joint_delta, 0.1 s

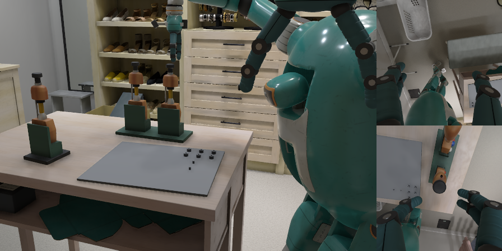R joints 111 102 -88 99 109 -97 120, 400 -458 307, 1 0 -100, -16 -99 0, 67, tips 0 -42 142, 12 43 145, -12 43 144. L joints 107 113 -67 111 -62 111 -7, 301 437 381, -1 0 -100, 82 -58 -1, 126, tips 0 75 145, 12 -74 147, -12 -74 147. Torso joints 474. Base. Camera 485 837 466, -10 -95 -31, -99 10 0

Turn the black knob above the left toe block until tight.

R516563528585520467535501t500500501i500500501m500500501 B500500500
